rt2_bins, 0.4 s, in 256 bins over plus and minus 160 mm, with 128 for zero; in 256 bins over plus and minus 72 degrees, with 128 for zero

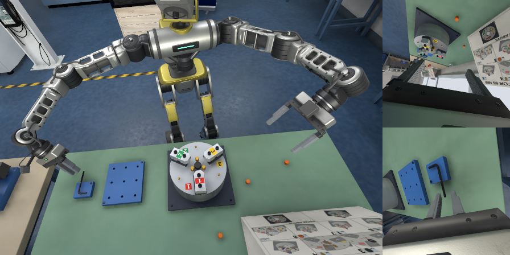R 454 -560 49, 37 42 -83, -15 -85 -50, 23. L 631 176 267, 14 -74 -66, 98 18 0, 100. Base. Camera 882 -134 757, -58 9 -81, 23 97 -6

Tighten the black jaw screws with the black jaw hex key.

0 130 130 127 128 128 128 201 129 128 128 128 128 128 23 128 128 128
